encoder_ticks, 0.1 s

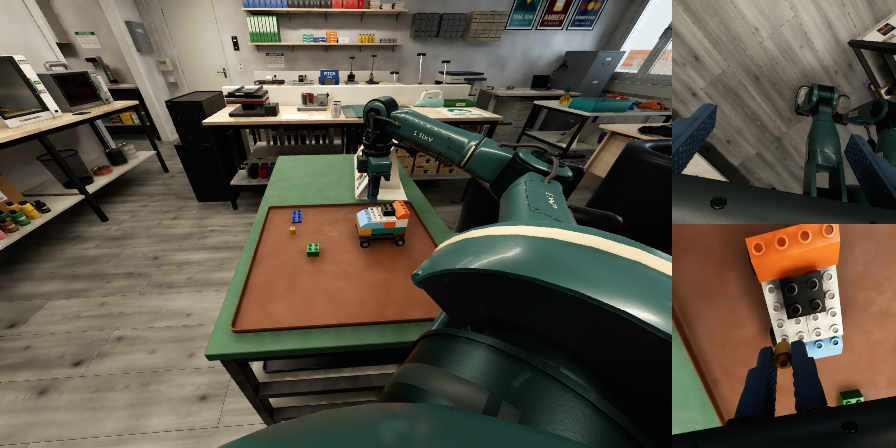R joints 78 81 -65 91 -92 103 -41, 409 -501 986, -1 0 -100, -78 63 0, 14. L joints 133 90 -109 137 108 -105 50, 271 331 1023, 1 0 -100, 1 -100 0, 110. Torso joints 358. Base. Head -44 37. Camera 92 -60 1300, 57 -55 -60, -69 -72 0
2934,2965,1310,3086,1003,3226,1581,14,3562,3067,809,3605,3277,848,2619,110,358,0,0,2048,1549,2471

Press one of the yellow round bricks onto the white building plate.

2921,2970,1304,3091,1003,3208,1582,0,3562,3067,809,3605,3277,848,2619,110,358,0,0,2048,1549,2471
